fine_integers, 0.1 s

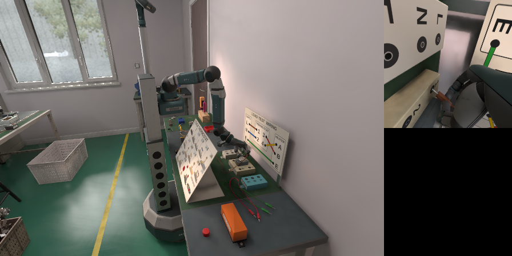R 407 -462 861, -4 -84 -54, 100 -3 -3, 2, tips 18 33 106, 19 54 108, 6 45 63. Base. Camera -171 -1275 1491, 26 88 -40, 95 -30 -4
40667,-46194,86081,16428,16149,-9219,165,1787,3278,10626,1887,5357,10768,646,4530,6266,0,0,0

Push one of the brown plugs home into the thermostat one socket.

40669,-46139,85916,16426,16146,-9231,0,1723,3414,10513,1977,4792,10412,644,4488,6311,0,0,-1
